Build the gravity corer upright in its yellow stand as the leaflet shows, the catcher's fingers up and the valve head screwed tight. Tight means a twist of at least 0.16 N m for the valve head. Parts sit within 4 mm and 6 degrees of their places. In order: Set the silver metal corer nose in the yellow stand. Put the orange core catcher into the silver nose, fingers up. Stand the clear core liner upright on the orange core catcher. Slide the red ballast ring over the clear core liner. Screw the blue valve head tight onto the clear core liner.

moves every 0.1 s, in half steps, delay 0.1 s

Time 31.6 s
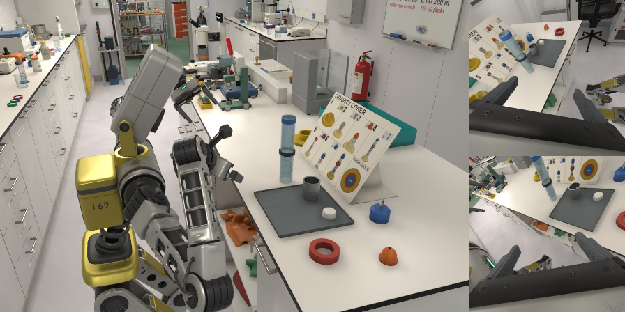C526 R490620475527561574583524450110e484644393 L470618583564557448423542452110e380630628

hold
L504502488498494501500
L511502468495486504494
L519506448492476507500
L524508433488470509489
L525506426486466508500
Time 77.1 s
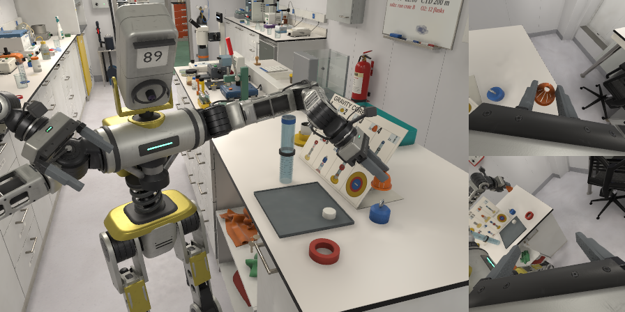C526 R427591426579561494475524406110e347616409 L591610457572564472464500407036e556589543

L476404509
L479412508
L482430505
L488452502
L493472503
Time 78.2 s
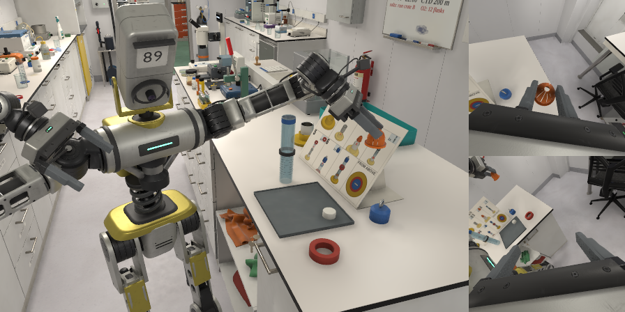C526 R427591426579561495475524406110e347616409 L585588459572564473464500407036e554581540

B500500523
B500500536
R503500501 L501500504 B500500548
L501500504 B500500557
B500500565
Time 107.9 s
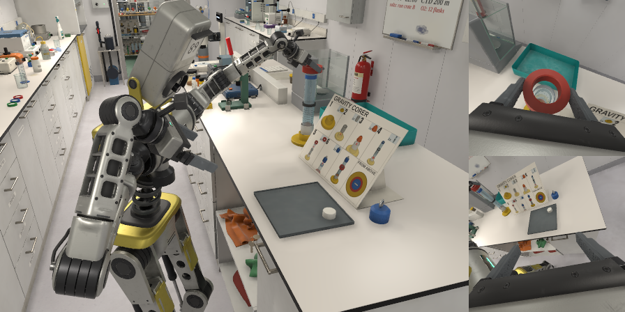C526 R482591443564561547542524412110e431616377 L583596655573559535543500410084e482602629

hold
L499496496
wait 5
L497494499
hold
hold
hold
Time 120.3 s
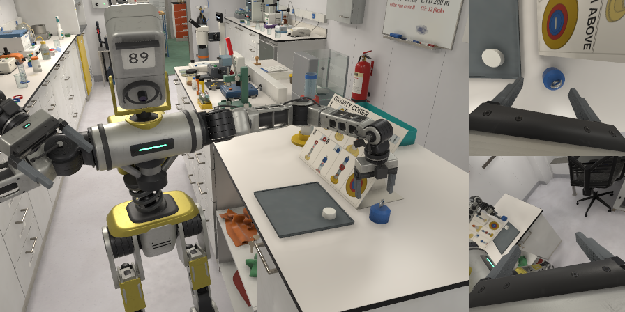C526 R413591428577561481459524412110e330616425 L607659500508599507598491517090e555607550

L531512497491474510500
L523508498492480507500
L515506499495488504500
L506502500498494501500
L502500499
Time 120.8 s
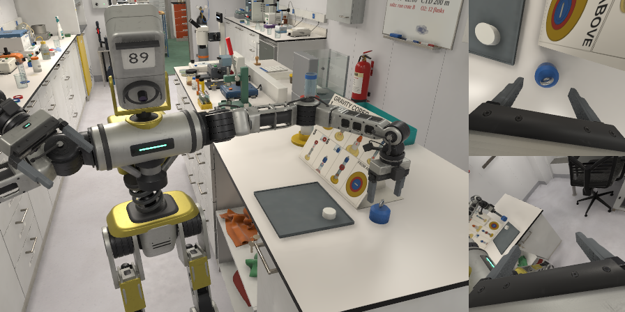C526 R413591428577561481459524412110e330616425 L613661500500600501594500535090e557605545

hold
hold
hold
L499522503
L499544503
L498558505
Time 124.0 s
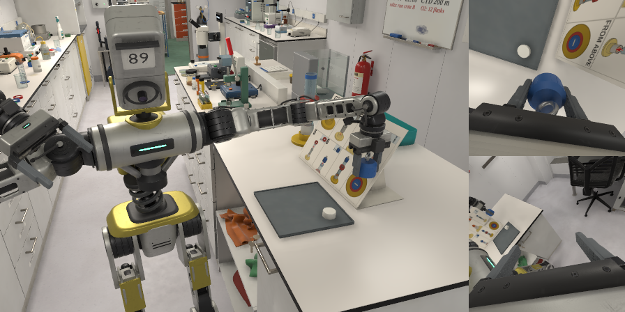C526 R413591428577561481459524412110e330616425 L596638502501600500593499535059e553609554

L487474499
L487476501e503492501
Re501500497 L487476501e498484505
Re501500497 L485476501e497478508
Re500498500 L485476501e497476508
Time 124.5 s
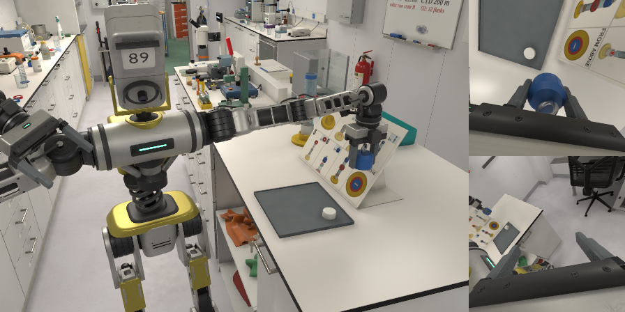C526 R413591428577561481459524412110e330616425 L592631502500600501594499535059e553606555

Re500496500 L487474501e496476506
Re498500501 L487472501e496474506
L485472501e495474504
L485472501e492472507
L485472501e495472504
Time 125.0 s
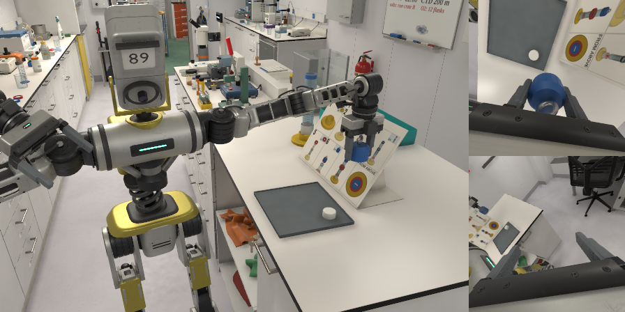C526 R413591428577561481459524412110e330616425 L588624502500600501594499535059e552599556

L486474503499500503500e486462514
L484470502498500501500e479440517
L473446502e466410517
L458418501e456394513
L451408501e448392505
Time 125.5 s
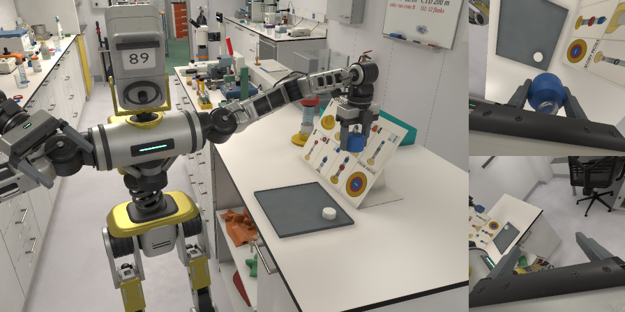C526 R413591428577561481459524412110e330616425 L583614502500600500594500535059e545580560

L453416501e442402501
L464434501e449420496
L477454502e459444494
L488476502e477470496
L496492501
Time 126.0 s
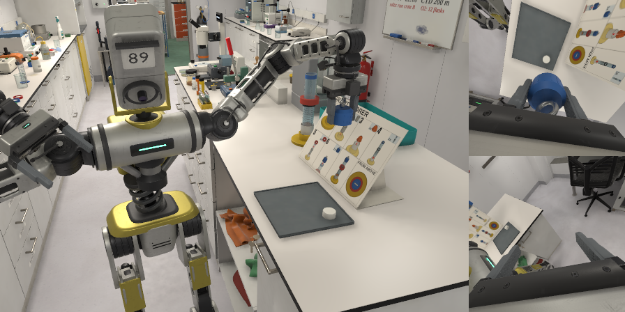C526 R413591428577561481459524412110e330616425 L573596502500600500594500535059e533562559

hold
hold
hold
B500500492
B500500475
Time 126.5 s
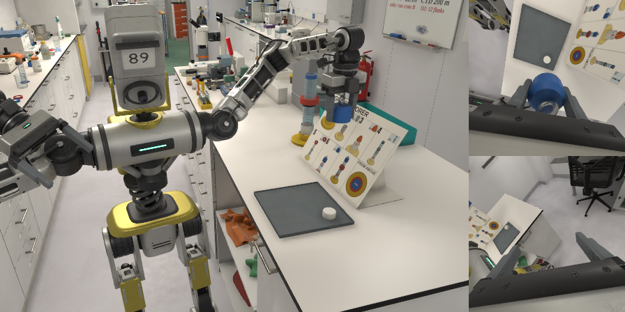C526 R413591428577561481459524412110e330616426 L573596502500600500594500535059e534562558

L499500498 B500500457
R497500499 B500500449
L499498496 B500500452
B500500464
L501500502 B499500483
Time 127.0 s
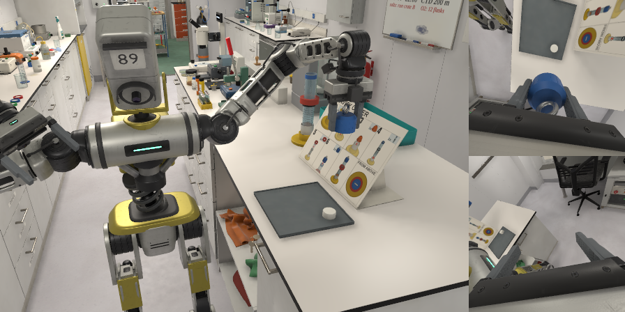C526 R400591432573561469446524420110e318616443 L570596480500600500598500520059e540562541

L501500504 B495500497
R503500501 B486500502
B474500501
B463500500
B454500500
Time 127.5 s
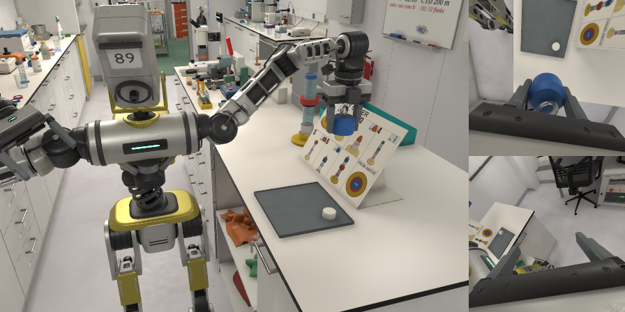C526 R398592437572561468445524420110e316616449 L569596483500600500598500519059e539562546

B447500499
B441500499
B436500499
B433500500
B431500500
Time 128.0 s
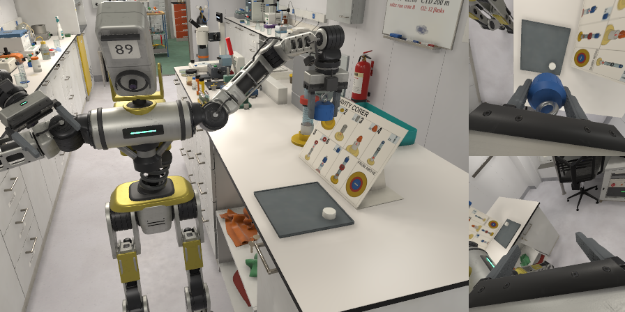C526 R390591469572561468444524420110e307616484 L560596515500600500598500519059e530562581

B432500500
B435500500
B439500499
B444500499
B452500500
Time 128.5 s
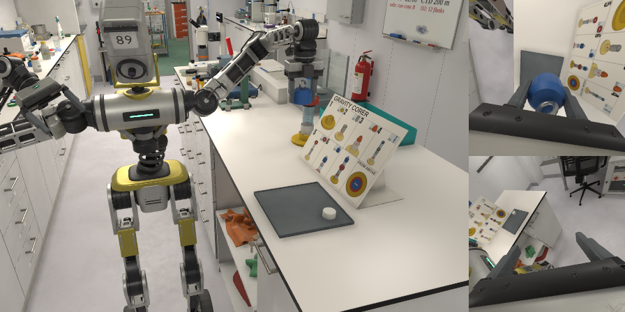C526 R381591503572561468444524421110e298616518 L551596549500600500598500519059e521562614

B460500500
B470500500
L501500497 B480500500
B491500500
B498500507
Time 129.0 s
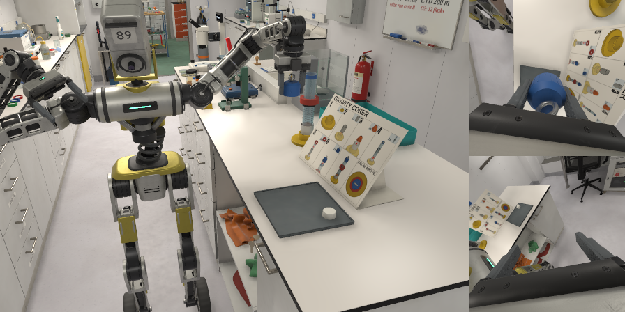C526 R376591520572561468444524421110e294616531 L546596565500600500598500519059e517562628

B501500521
B501500539
L501498504 B500500554
B499500563
R502500499 L499500503 B499500567
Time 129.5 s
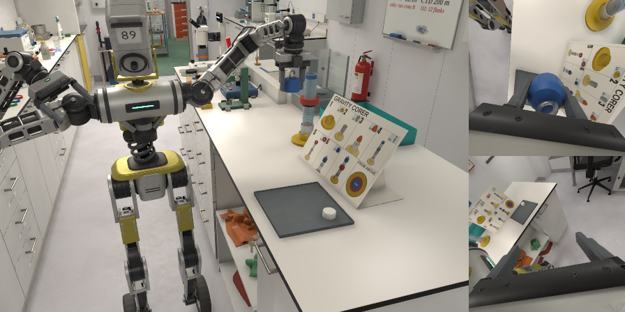C526 R386591516576561477455524414110e305616515 L550596583500600500595500531059e511562643

L499500503 B499500565
R500500500 B500500559
B500500547
B500500530
L499498496 B500500513
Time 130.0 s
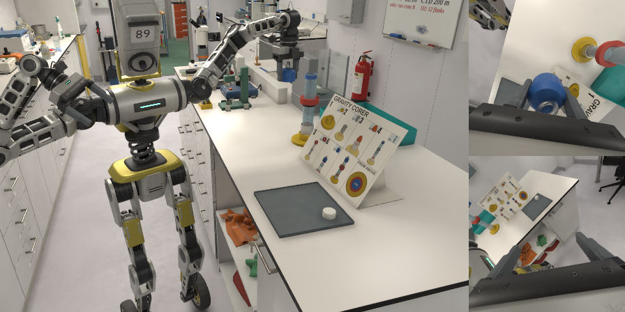C526 R404591513579561494474524407110e323616496 L549596613500600500587500550059e500562663

R496500500 L500498496
R497500499
hold
L498500501
hold
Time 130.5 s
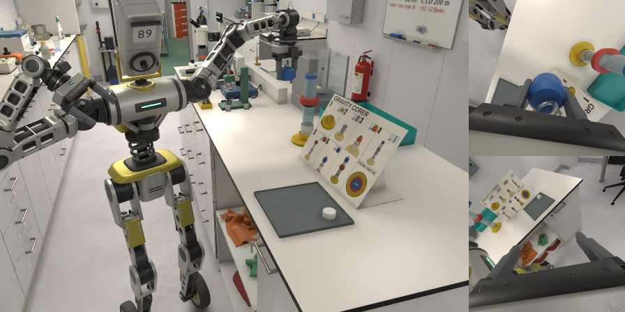C526 R404591513579561494475524406110e323616496 L549596614500600500586500551059e500562663

hold
hold
L514500525500492500500e485488499
L531500553500482500500e473474497
L544496577500476500500e476478498
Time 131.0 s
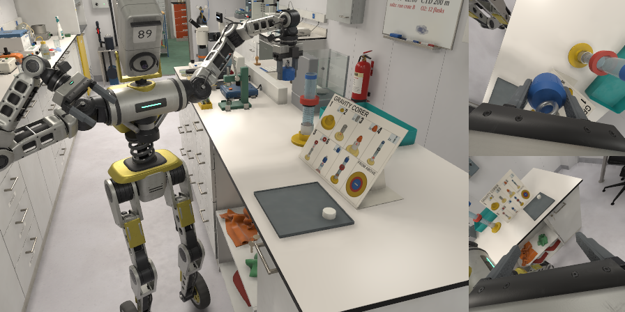C526 R404591513579561494475524406110e323616496 L551596618500600500584500555059e499561663

L554496591500472500500e492494501
L558498596500470500500
L558500596502470499500
L558504585502472499500e522504485
L560506573502478499500e531502473
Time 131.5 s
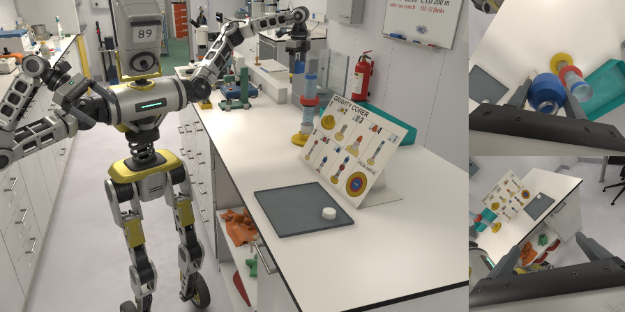C526 R404591513579561494475524406110e323616496 L566596644500600499565501576059e499560662

L563510553502486499500e543508467
L563512536502492499500
L553514522
L539512513
L519506506
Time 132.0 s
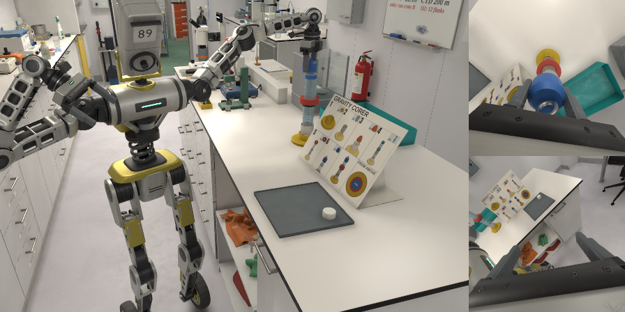C526 R404591513579561494475524406110e323616496 L580598654500600500559500581059e511564653

hold
hold
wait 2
L500502500
L500506500
L500510500
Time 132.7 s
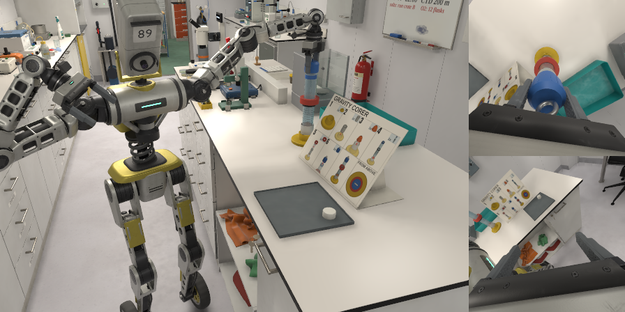C526 R404591513579561494475524406110e323616496 L581599654500600500559500580059e511564653

L500510500
L500510500
L500508500
L500508500
L500510500
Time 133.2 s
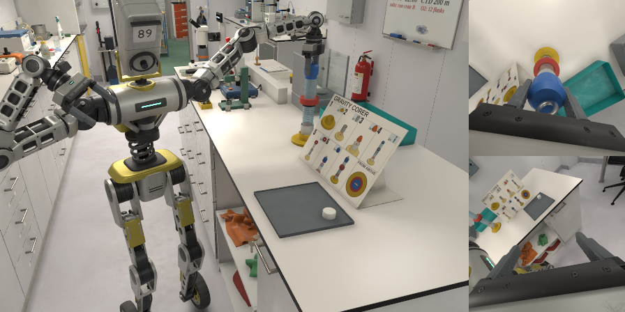C526 R404591513579561494475524406110e323616496 L581602654500600500560500580059e511565654

L500510500
L499510498
L499510498
L500512500
L503514501
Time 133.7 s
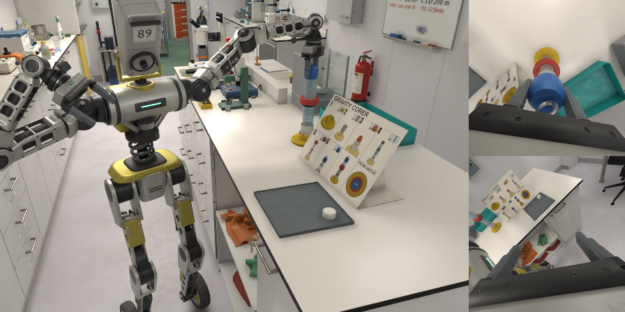C526 R404591513579561494475524406110e323616496 L580603654500600501559500580059e510565655

L503500501
hold
L502502499
hold
hold
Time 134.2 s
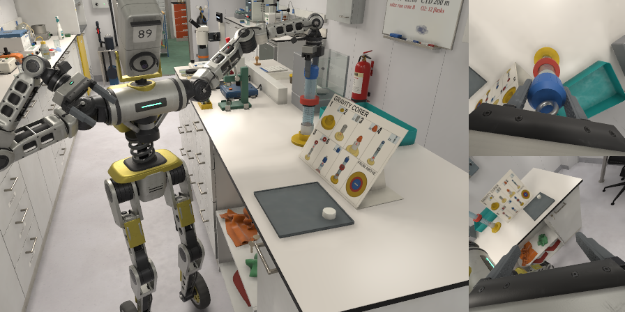C526 R404591513579561494475524406110e323616496 L581603654500600500559500580059e511565655

hold
L502508499
L500514500499506498500
L502514499500532500500
L503516501500562500500
L503516501499588503500
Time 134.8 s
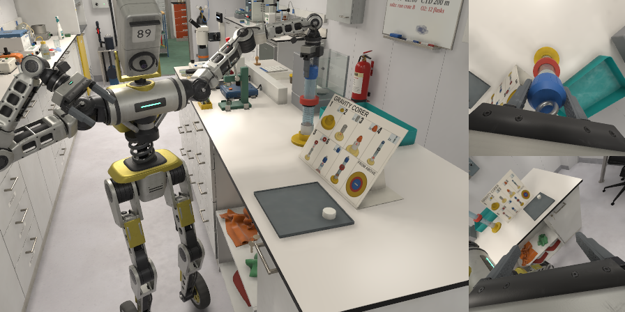C526 R404591513579561494475524406110e323616496 L580603654501600500576499565059e510566656

L503516501501604502500
L503516501501612502500
L503516501501614502500
L503516501501614502500
L503516501501612502500
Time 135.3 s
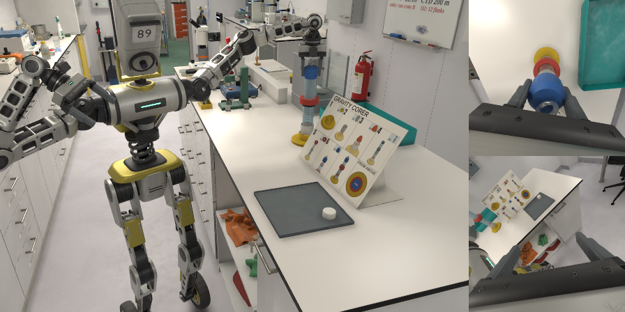C526 R404591513579561494475524406110e323616496 L580604654501600500596499473059e511569658

L505516502501612502500
L505516502501612502500
L504516500501614502500
L503516501501614502500
L503516503501612502500
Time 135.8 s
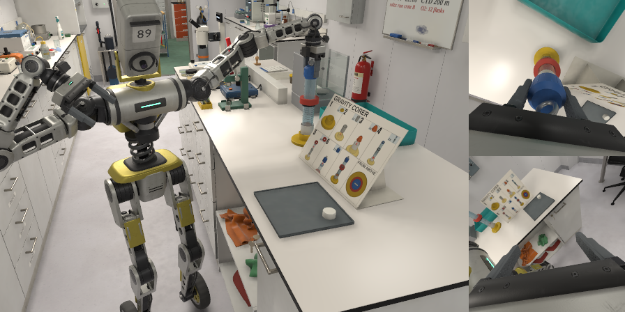C526 R404591513579561494475524406110e323616496 L581604654501600500527500404059e512571659

L505516502501612502500e501506502
L504516500501612502500e501506502
L504516500503614501500e501508504
L504516500500614500500e500504504
L505516502500612500500e500504504
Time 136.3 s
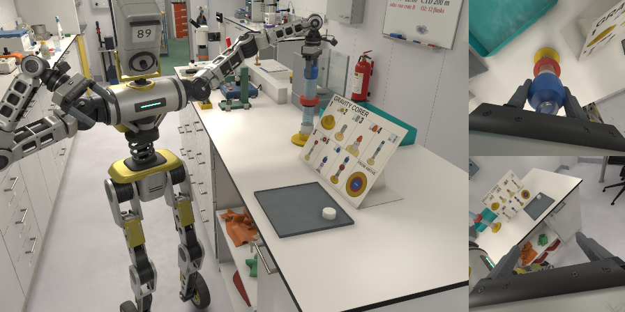C526 R404591513579561494475524406110e323616496 L581604654500600500439500420059e512572659

L504516500500612500500
L504516500502612499500e502506506
L504516500502614499500e500502504
L504516500500614500500e501506504
L504516500500612500500
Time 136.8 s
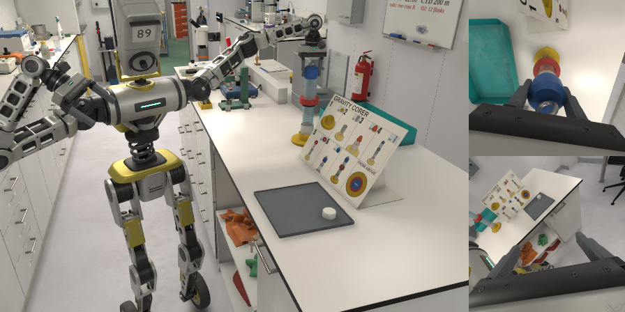C526 R404591513579561494475524406110e323616496 L580604653500600500402501520059e512572659

L504516500500612500500e499502503
L504516500500614500500e499500503
L504516500500610500500
L504516500500594500500
L504516500500574500500
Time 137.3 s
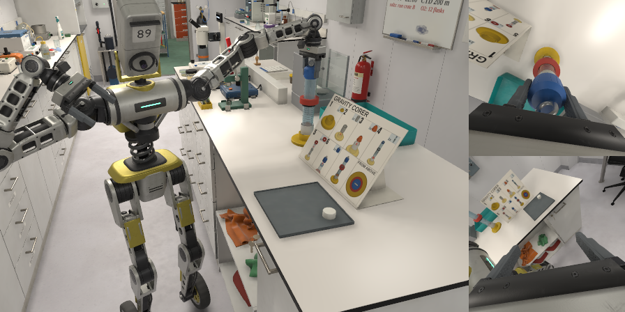C526 R404591513579561494475524406110e323616496 L580604654500600500461500592059e512572659

L504514500500544500500
hold
hold
hold
L504508500
L504504500500500500514
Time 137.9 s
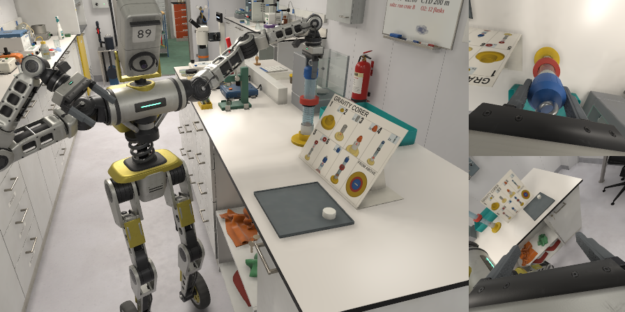C526 R404591513579561494475524406110e323616496 L580604654500600500479500598059e512573659

L504502500500500500512
hold
hold
L500498500500496500500
L500500500500470500500
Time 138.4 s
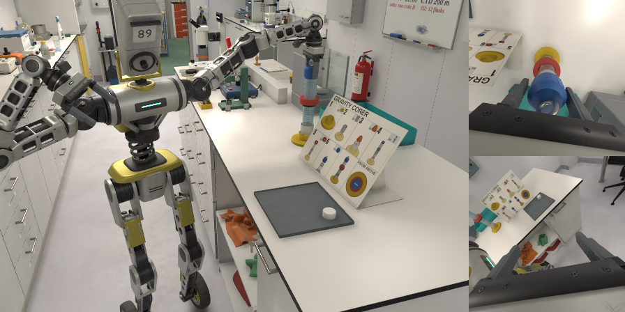C526 R404591513579561494475524406110e323616496 L581604654500600500478500598071e513572659

L500502500500440500500
L500502500500416500500
L500502500500402500500
L500502500500394500500
L500502500500392500500
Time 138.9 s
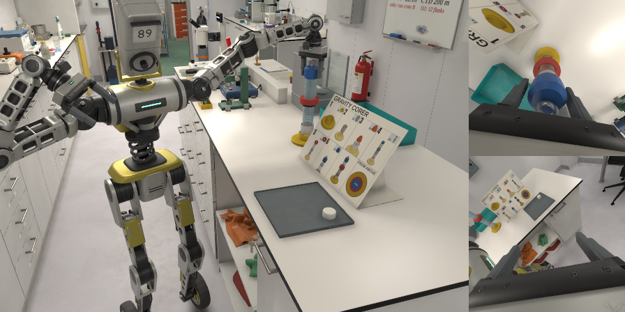C526 R404591513579561494475524406110e323616496 L581605654500600500423500563071e512571658

L503502501500394500500
L501502502500394500500
L500504500500394500500
L500502500500394500500
L500502500500394500500
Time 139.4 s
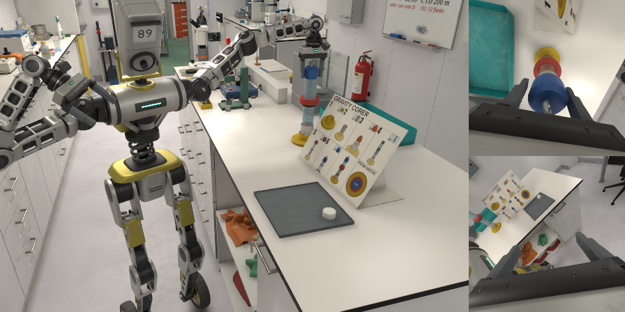C526 R404591513579561494475524406110e323616496 L581605654500600500408500462071e511568657

L501502502500394500500
L500502500500394500500
L498502501500394500500
L498502501500394500500
L500502500500394500500
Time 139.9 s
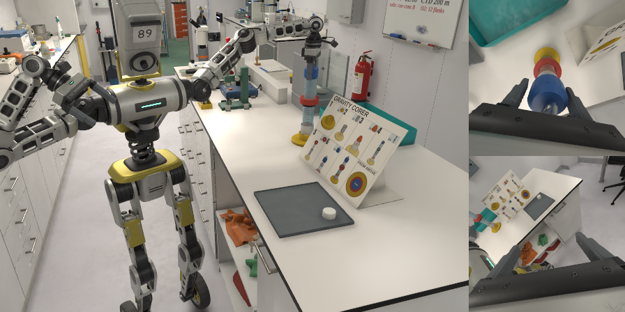C526 R404591513579561494475524406110e323616496 L581606654500600500480500402071e510565655

L500502500500392500500
L500502500500392500500
L500502500500394500500
L500502500500394500500
L500502500500394500500
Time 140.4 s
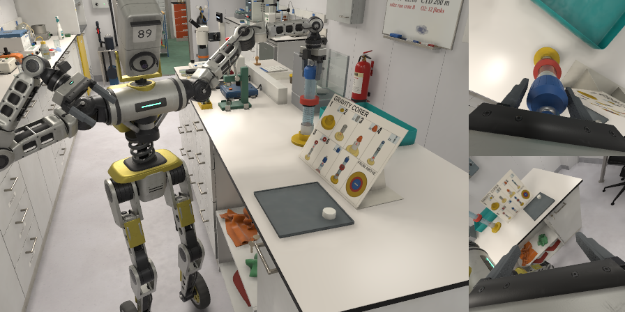C526 R404591513579561494475524406110e323616496 L581606654500600500571500429071e509562653

L497502499500394500500
L499502498500394500500
L500502500500394500500
L500502500500394500500
L500504500501394502500
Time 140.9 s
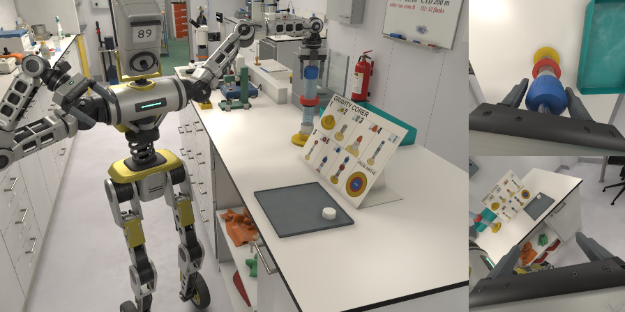C526 R404591513579561494475524406110e323616496 L581607654500600500598500519071e509558648

L500502500500394500500
L502502499500396500500
L499502498500412500500
L500502500500432500500
L500502500500462500500
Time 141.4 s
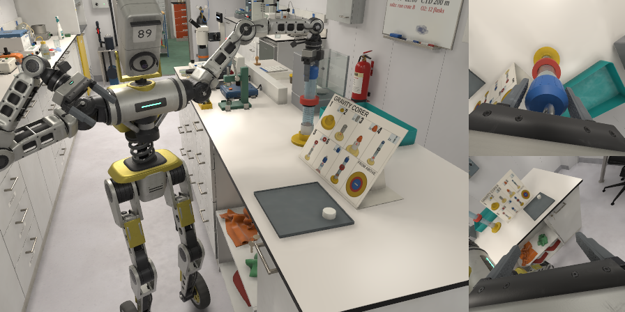C526 R404591513579561494475524406110e323616496 L581607654500600500555500583071e509556644

L500502500500486500500
hold
L500502500500500500460
L500502500500502500460
L500502500500502500490
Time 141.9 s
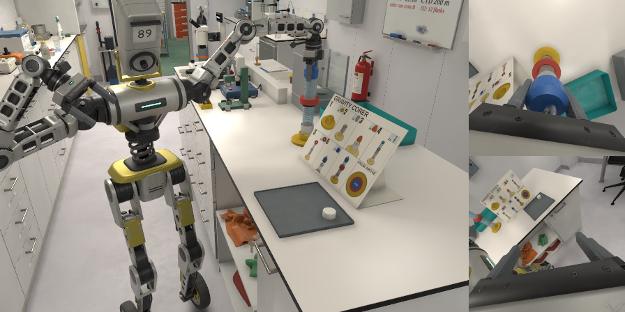C526 R404591513579561494475524406110e323616496 L581607653500600500545500589059e509555643

L500502500500500500490
L500502500500500500490
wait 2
L501508502
L501514502500506500500
L501514502500532500500
L503514501501562502500
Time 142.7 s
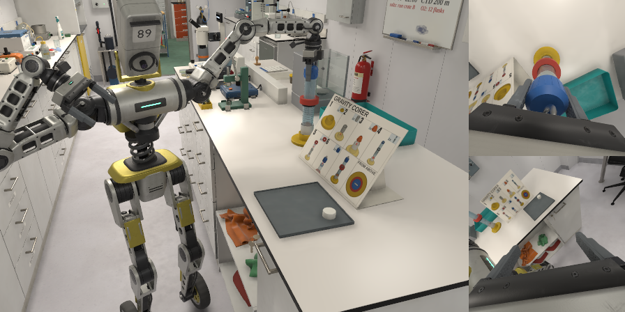C526 R404591513579561494475524406110e323616496 L580607653501600500553499585059e509555644

L503514501501588502500
L501514502501604502500
L501516502500610500500
L501516502501612502500
L503516503501612502500
